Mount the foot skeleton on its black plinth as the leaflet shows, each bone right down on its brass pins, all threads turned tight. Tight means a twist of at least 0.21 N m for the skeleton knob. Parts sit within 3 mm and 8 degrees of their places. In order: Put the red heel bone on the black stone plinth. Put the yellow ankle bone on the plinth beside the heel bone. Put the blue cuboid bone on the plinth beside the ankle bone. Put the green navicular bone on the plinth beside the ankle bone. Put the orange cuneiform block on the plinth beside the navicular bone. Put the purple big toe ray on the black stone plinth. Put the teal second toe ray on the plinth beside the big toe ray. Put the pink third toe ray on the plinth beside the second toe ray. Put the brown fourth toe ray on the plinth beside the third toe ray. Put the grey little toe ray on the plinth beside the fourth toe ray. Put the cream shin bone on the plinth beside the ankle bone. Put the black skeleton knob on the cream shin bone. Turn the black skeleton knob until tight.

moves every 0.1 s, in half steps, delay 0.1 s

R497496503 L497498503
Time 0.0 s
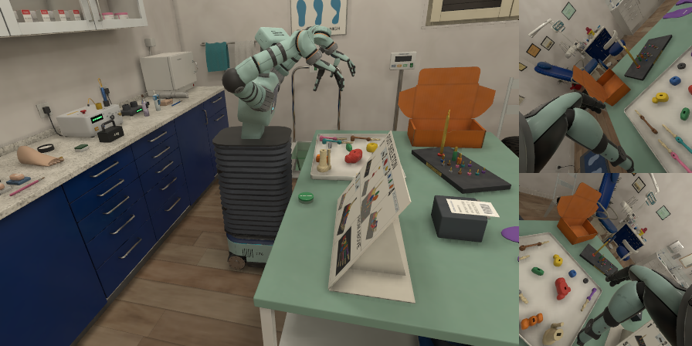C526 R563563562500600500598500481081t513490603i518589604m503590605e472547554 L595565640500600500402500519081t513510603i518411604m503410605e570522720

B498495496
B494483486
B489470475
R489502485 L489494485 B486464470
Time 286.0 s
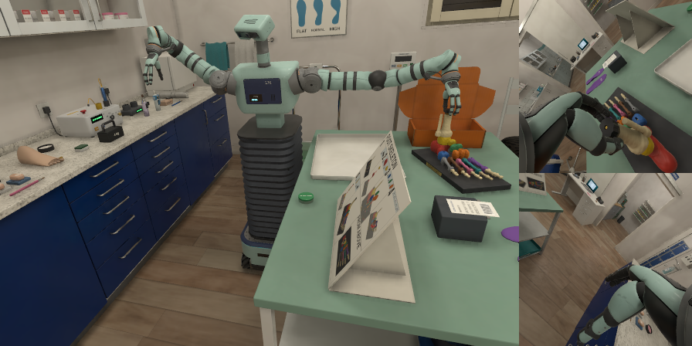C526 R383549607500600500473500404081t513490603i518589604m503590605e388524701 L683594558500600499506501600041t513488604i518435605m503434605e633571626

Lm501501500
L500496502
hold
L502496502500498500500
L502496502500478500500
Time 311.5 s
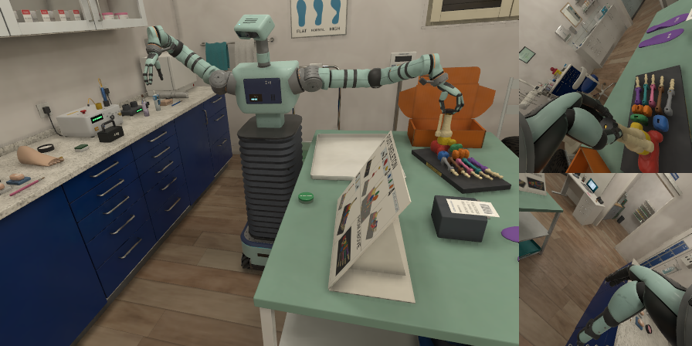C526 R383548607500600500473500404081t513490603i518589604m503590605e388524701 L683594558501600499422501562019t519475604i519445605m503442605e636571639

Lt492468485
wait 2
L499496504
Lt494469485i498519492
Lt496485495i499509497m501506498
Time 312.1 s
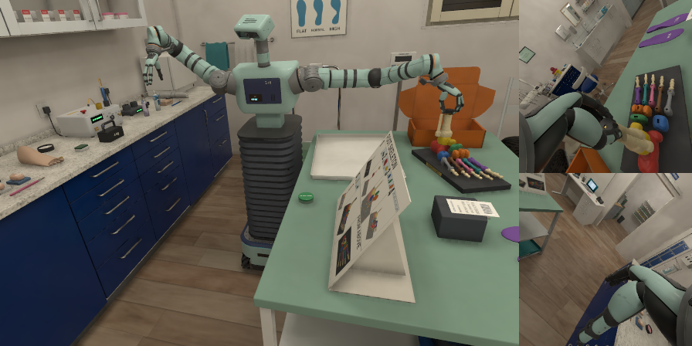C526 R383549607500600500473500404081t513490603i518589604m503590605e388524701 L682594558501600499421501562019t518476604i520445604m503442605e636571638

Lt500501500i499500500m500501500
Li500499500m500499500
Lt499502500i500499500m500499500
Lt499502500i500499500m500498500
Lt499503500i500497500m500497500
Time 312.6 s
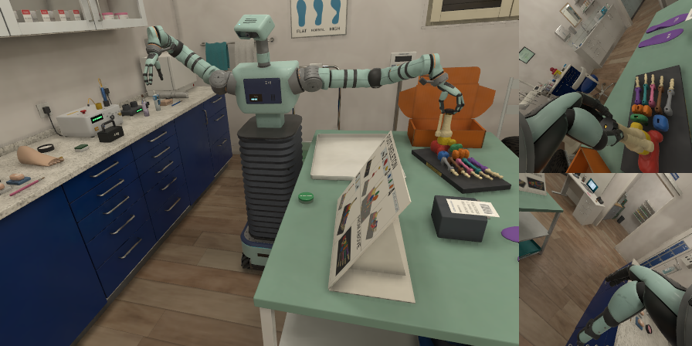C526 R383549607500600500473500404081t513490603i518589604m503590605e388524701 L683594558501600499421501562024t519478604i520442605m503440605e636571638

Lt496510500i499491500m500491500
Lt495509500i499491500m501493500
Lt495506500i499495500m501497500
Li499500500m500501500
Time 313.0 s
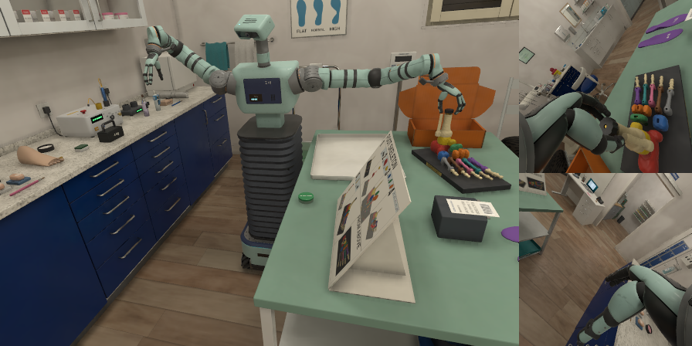C526 R383549607500600500473500404081t513490603i518589604m503590605e388524701 L683594558501600499422501562041t515487604i519433605m504433605e636571639

Lt498500500
Lm500501500
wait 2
L500496502500480500500
L500496502500460500500
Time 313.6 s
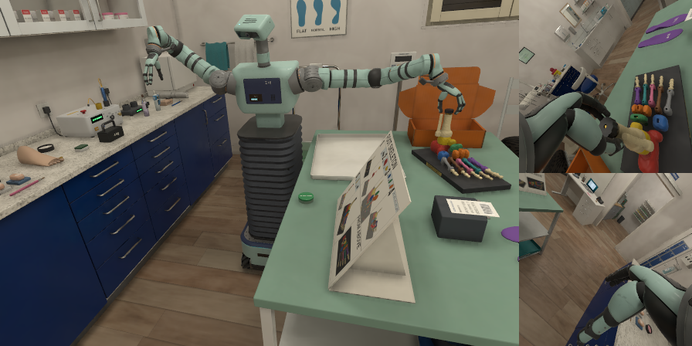C526 R383549607500600500473500404081t513490603i518589604m503590605e388524701 L683594558500600499420501560040t513487604i518435605m504434605e636571639

L500496502500446500500
L500496502498438500500
L500494502498442500500
L500494502500454500500
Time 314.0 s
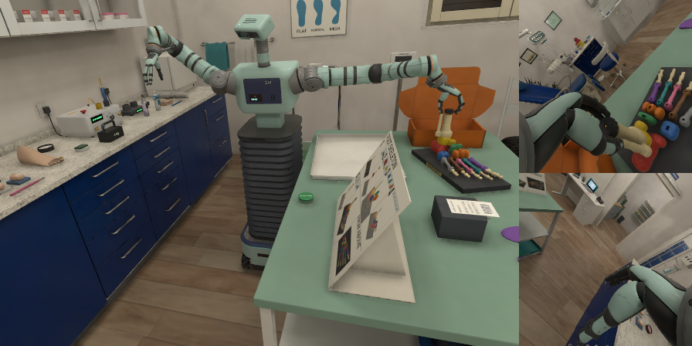C526 R383549607500600500473500404081t513490603i518589604m503590605e388524701 L683594558501600498403501523040t513487604i518435605m504434605e635565635

L500494502500474500500
hold
hold
L499498504500500500500
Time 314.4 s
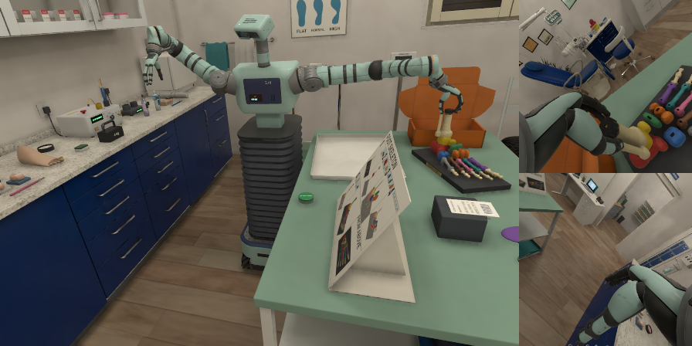C526 R383549607500600500473500404081t513490603i518589604m503590605e388524701 L683594558501600499400501506040t513487604i518435605m504434605e634561630

hold
Lt500497500i500502500m500503500
Lt500495500i500505500m500505500
Lm500505500
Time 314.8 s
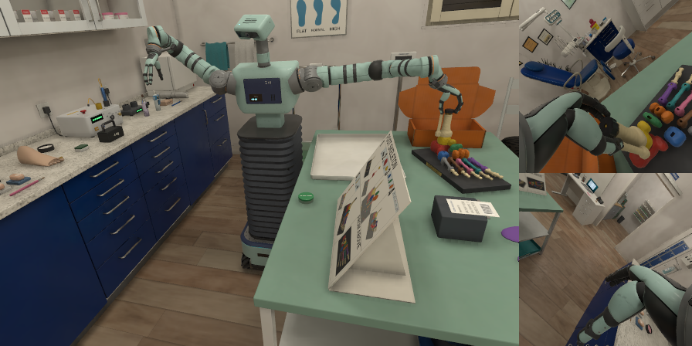C526 R383549607500600500473500404081t513490603i518589604m503590605e388524701 L683594558501600499400501506038t513486604i518436605m504436605e634561630

Lt500496500i500504500m500505500
Lt500497500i500504500m500505500
Lt500497500i500504500m500505500
Lt500496500i500499500m500500499
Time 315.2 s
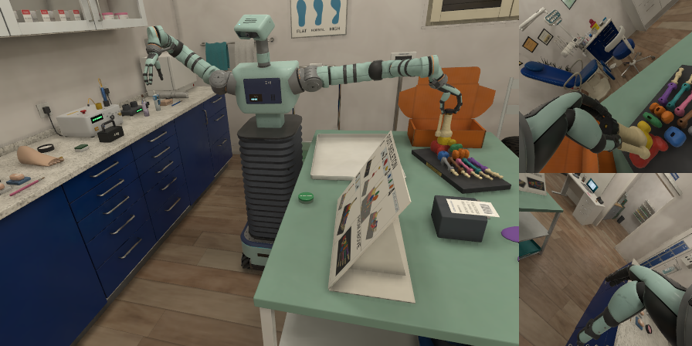C526 R383548607500600500473500404081t513490603i518589604m503590605e388524701 L683594558501600499400501506028t513481604i518441605m504441606e634561630

Lt500499500
Lt501488497i499508498m500506498
Lt502475492i499518495m500512497
Lt503471489i499521494m500514496
Lt503470487i499520493
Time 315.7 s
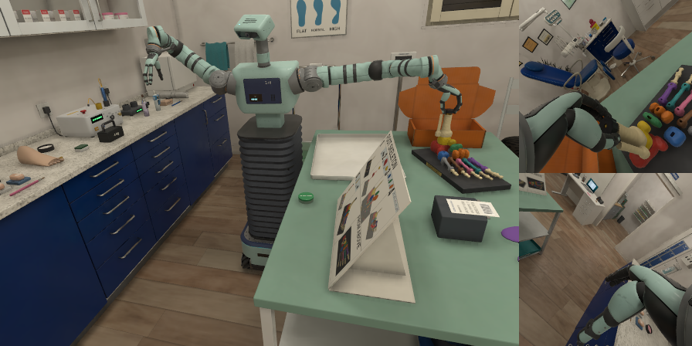C526 R383549607500600500473500404081t513490603i518589604m503590605e388524701 L683594558501600499400501506023t513478604i518443605m503442605e634561630

Lt504467485i499521492m501513495
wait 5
L500496502500502500500
L500496502500510500500
L497496503500520500500
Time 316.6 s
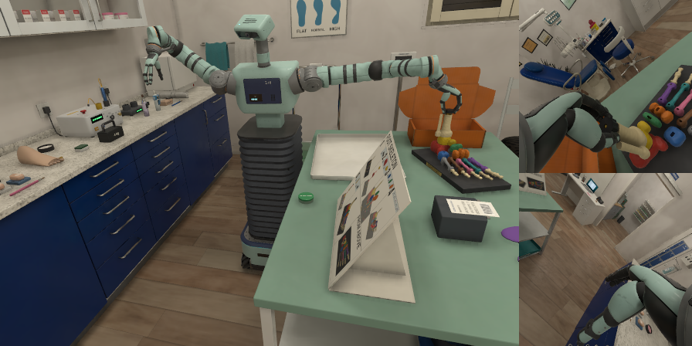C526 R383548607500600500473500404081t513490603i518589604m503590605e388524701 L683594558501600499400501508022t513478604i519443605m503442605e634561630

L498496502500526500500
L500496502500528500500
L498496502498528500500
L498496502500526500500
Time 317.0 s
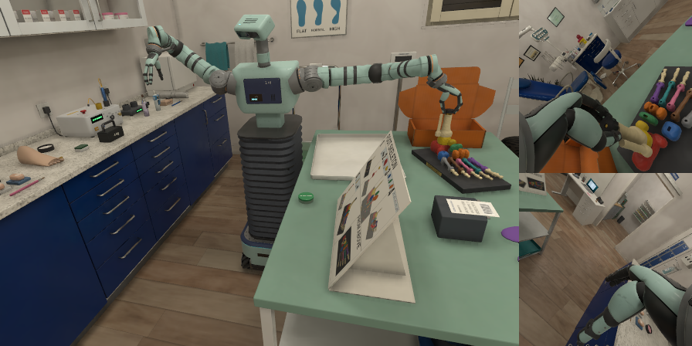C526 R383548607500600500473500404081t513490603i518589604m503590605e388524701 L683594558501600499404501529021t517477604i518443605m503443605e635566635

L498496500500526500500
L496496499500528500500t497469485i499522491
L496496499500528500500
L496496499500528500500
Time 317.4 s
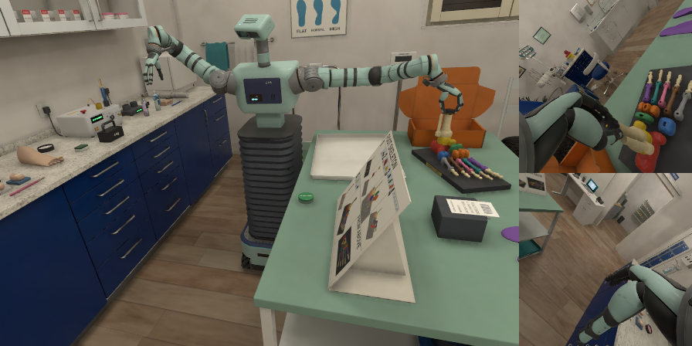C526 R383548607500600500473500404081t513490603i518589604m503590605e388524701 L683594558501600499411501545020t519477604i520444605m502444605e636569637

L497496503500528500500t495470486i496518493m502513495
L499494504498526500500
L499494506500526500500
L500496508500528500500
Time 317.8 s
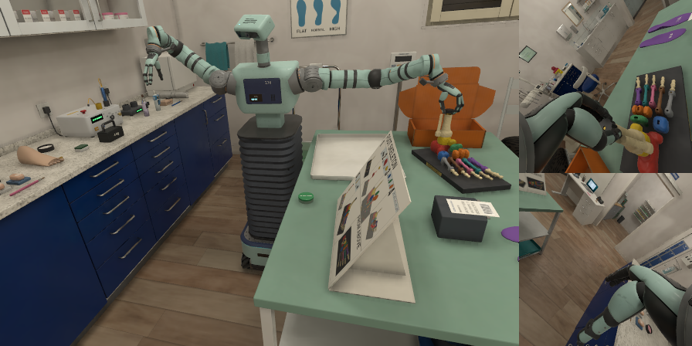C526 R383549607500600500473500404081t513490603i518589604m503590605e388524701 L682594557501600498422502563018t518475603i517446604m504443605e636572638

L500496508500526500500
L500494508500526500500t493471486
L500494508500528500500
L500496508500528500500
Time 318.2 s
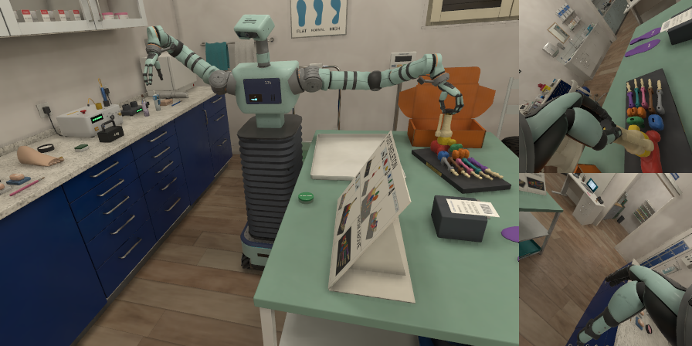C526 R383549607500600500473500404081t513490603i518589604m503590605e388524701 L682594557501600498436502577017t519474603i516445604m504443605e635574639

L502496509502526500500t490473487i501519492m500514494
L504496509502526500500
L506496512500526500500i501515494
L508494512500526500500
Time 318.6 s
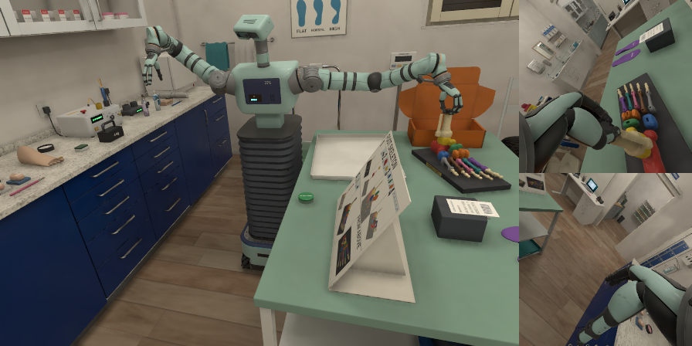C526 R382549607500600500473500404081t513490603i518589604m503590605e389523701 L681594557501600498454502589012t519472603i516449603m503444605e635576637

L508496512500526500500t489476488m501514494
L508496510500524500500i500509496m501516493
L508496510502516500500t499474486i499515493m501517494
hold
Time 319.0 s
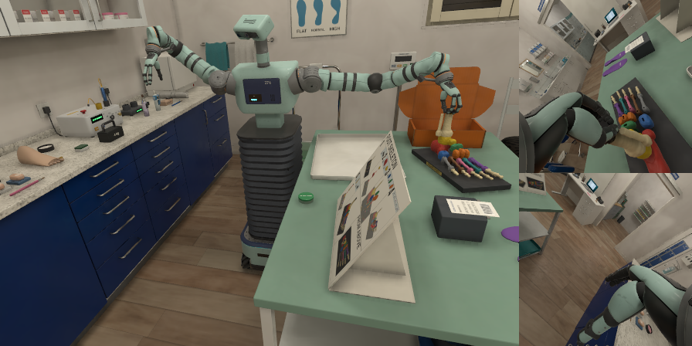C526 R382549607500600500473500404081t513490603i518589604m503590605e389523701 L681594558501600498471502596006t519468602i518454602m503443605e635576636

hold
Lt496487493
Lt497485492i501515493m501515494
L506496512t497488494i501514494m501514495
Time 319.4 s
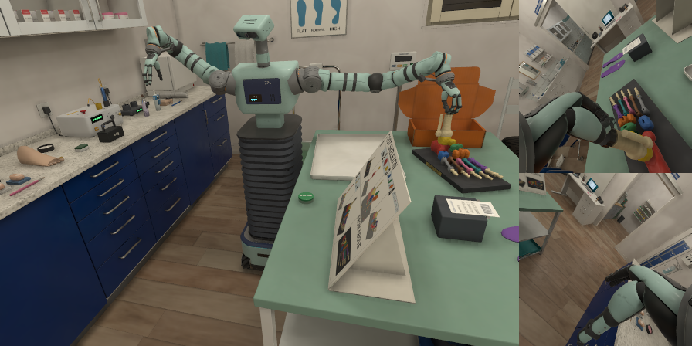C526 R382549606500600500473500404081t513490603i518589604m503590605e389523702 L681594557500600498472502596000t521456598i516455602m503448605e635576635

L503498507t495499500i501507498m501508497
L499498504t492513505i501495502m501501499
L499498504t491519506i501491502m501498499
L501494504i501492502m501498499
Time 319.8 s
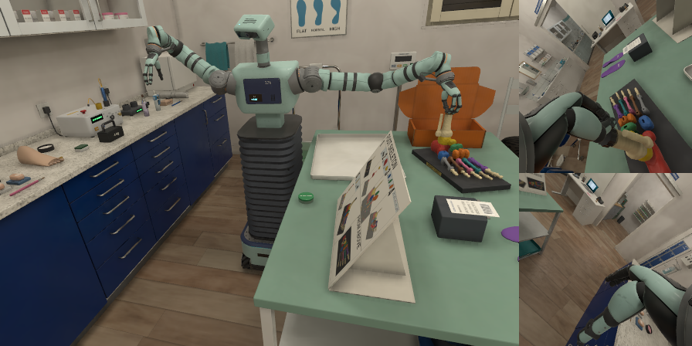C526 R383548607500600500473500404081t513490603i518589604m503590605e389523701 L681594557500600498472502596000t521458599i517452604m503447606e635575634

L501486506t490520505
L502478509t489521504
L504472509t488520503
L504474509t488518502
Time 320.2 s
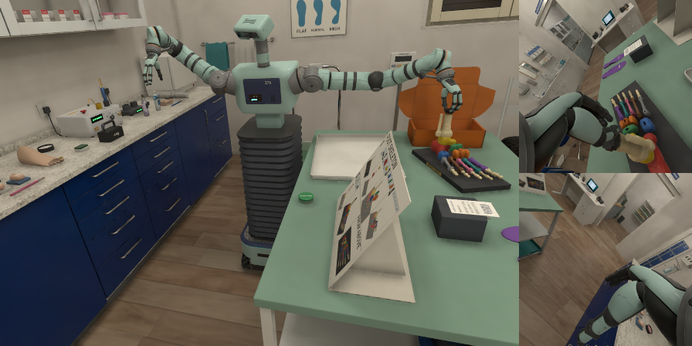C526 R382549607500600500473500404081t513490603i518589604m503590605e388524701 L681590556500600498472502596015t517473604i518446605m504445605e635574634

L501478504t494506500
L500484500t502495500
L498488500t505492500
L498490502t504499500i500494500m500494500
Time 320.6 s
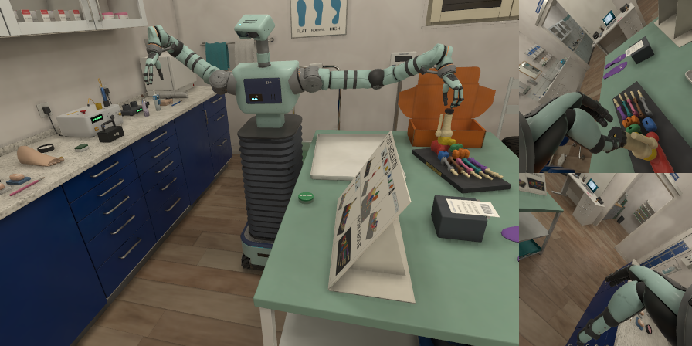C526 R383548607500600500473500404081t513490603i518589604m503590605e388524701 L682587557500600499472501596023t509481605i518446605m504445605e635571633

L498492502t502508500i500488500m500489500
hold
hold
hold
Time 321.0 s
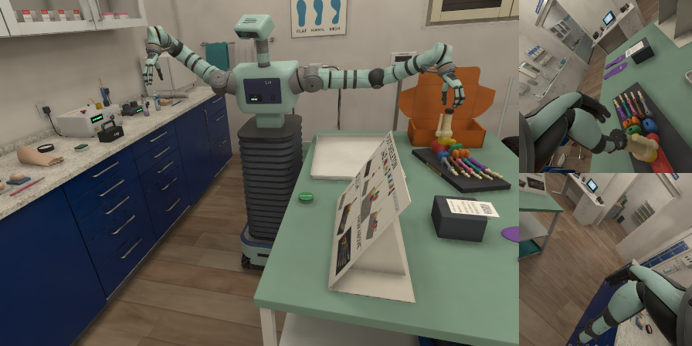C526 R383549607500600500473500404081t513490603i518589604m503590605e388524701 L681586557500600499472501596040t512487605i518435606m504435605e635570632

hold
hold
L499496504
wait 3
L499496504
L503500507
L504502509
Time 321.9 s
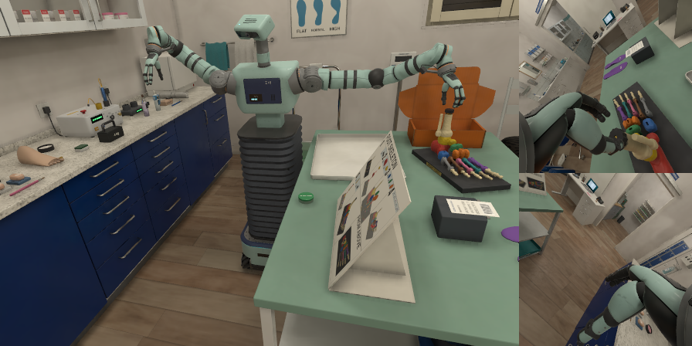C526 R383549607500600500473500404081t513490603i518589604m503590605e388524701 L682586557500600499472501596041t512488605i518434605m504434605e635571632

L504502509
L504502509
L505504507498502498500
L501506504
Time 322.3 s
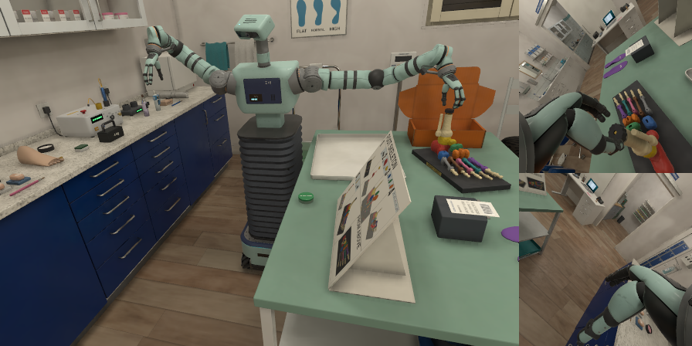C526 R383549607500600500473500404081t513490603i518589604m503590605e388524701 L683588559500600499472501596041t512488605i518434605m504434605e635572633

L499506504500500500500
L499506504
L498508502
L498508502
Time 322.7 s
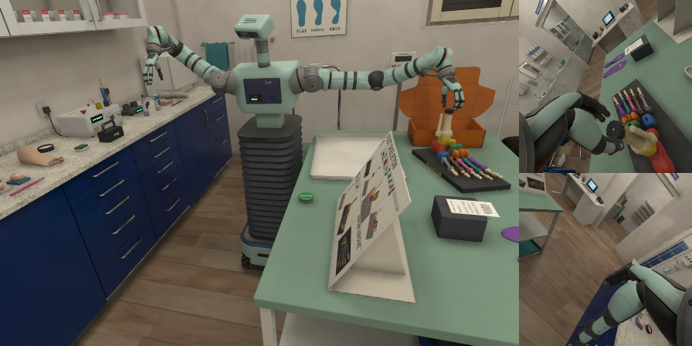C526 R383549607500600500473500404081t513490603i518589604m503590605e388524701 L683590559501600498472502596041t512488605i518434605m504434605e635574634

L500506502
L500506502
L499506504
L499506504
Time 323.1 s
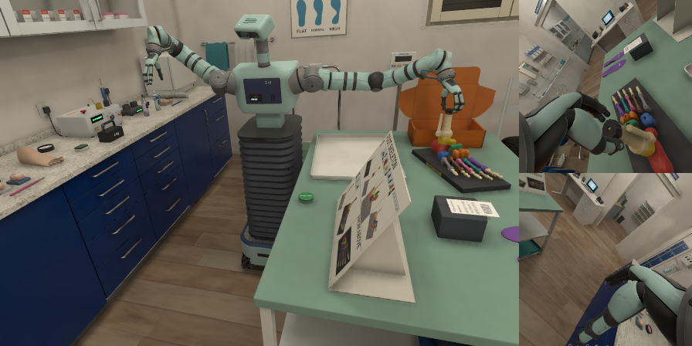C526 R383549607500600500473500404081t513490603i518589604m503590605e388524701 L683592559501600498472502596041t512488605i518434605m504434605e635575634

hold
L500498502
hold
hold
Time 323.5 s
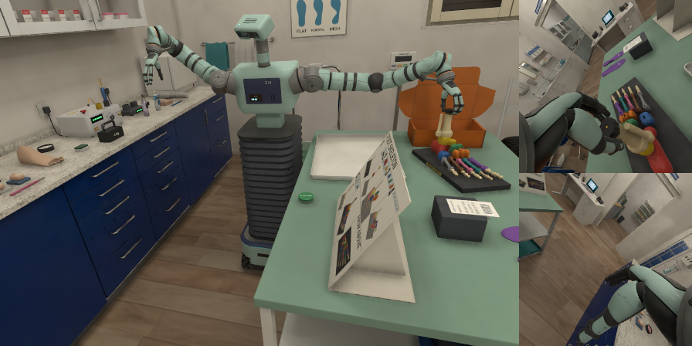C526 R383549607500600500473500404081t513490603i518589604m503590605e388524701 L683594559501600498472502596041t512488605i518434605m504434605e635576635

L498496502500496500500
L498496502500474500500
L500496502500448502500
L500496502498430502500
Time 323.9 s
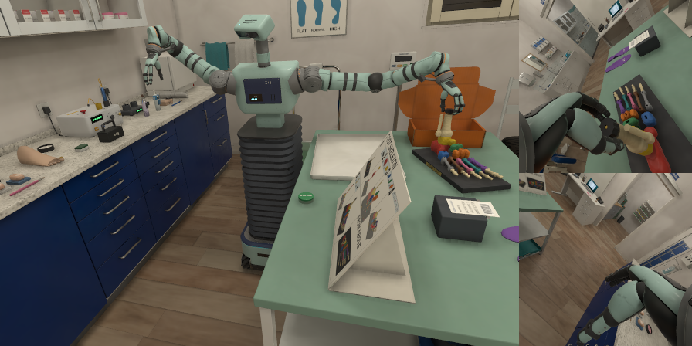C526 R383549607500600500473500404081t513490603i518589604m503590605e388524701 L683594559501600499459502591041t512488605i518434605m504434605e635576636

L500496502498420502500
L500496502500414502500
L498494500500414502500
L498494500498424500500
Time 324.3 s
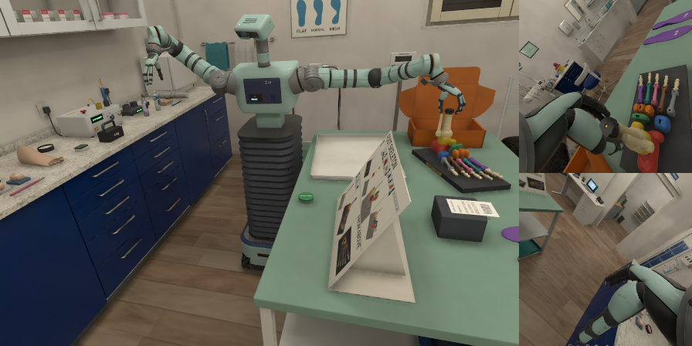C526 R383549607500600500473500404081t513490603i518589604m503590605e388524701 L683594559500600499414501551041t512488605i518434605m504434605e636571638

L500494502498438500500e494456472
L502496502500464500500
L501496504500488500500
L499494504
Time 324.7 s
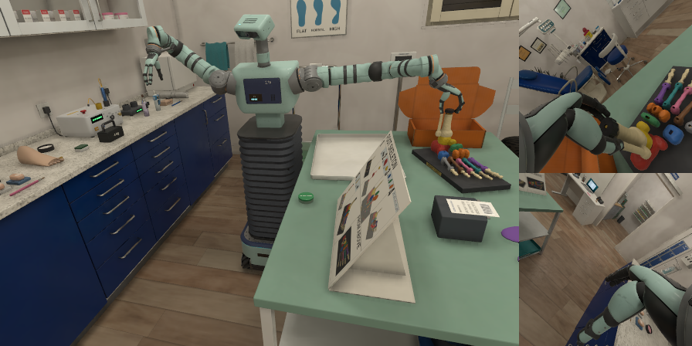C526 R383549607500600500473500404081t513490603i518589604m503590605e388523701 L683594558501600499401501515041t512488605i518434605m504434605e635563633

hold
hold
hold
L498496500
L498498500
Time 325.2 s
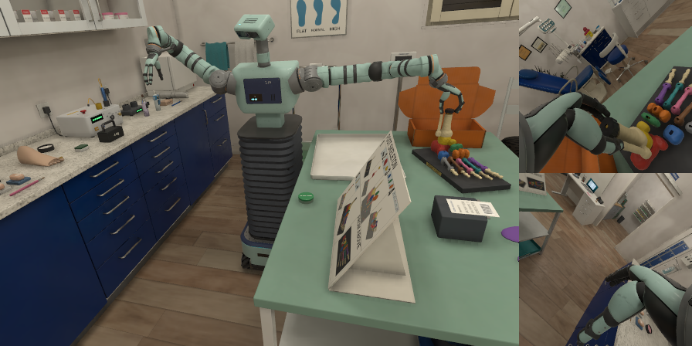C526 R383549607500600500473500404081t513490603i518589604m503590605e388524701 L683594558501600498401501515041t512488605i518434605m504434605e635562632

hold
hold
hold
Lt500492500i500505500m500505500
L499496504
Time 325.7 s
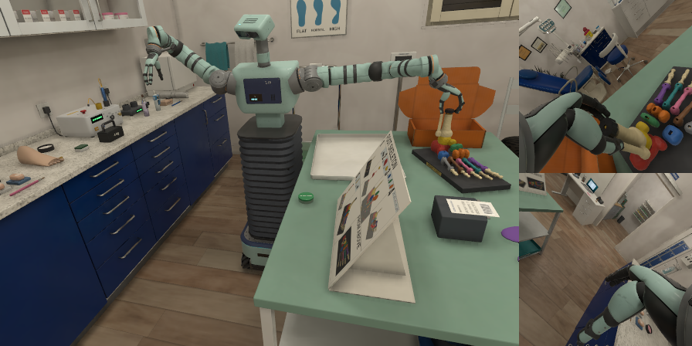C526 R383549607500600500473500404081t513490603i518589604m503590605e388524701 L683594558501600498401501515041t512487605i518434605m504434605e635562632

Lt500492500i500505500m500505500
Lt500493499i500506500m500505500
Lt500497500i500506500m500505500
Lt500500499i500506500m499500500
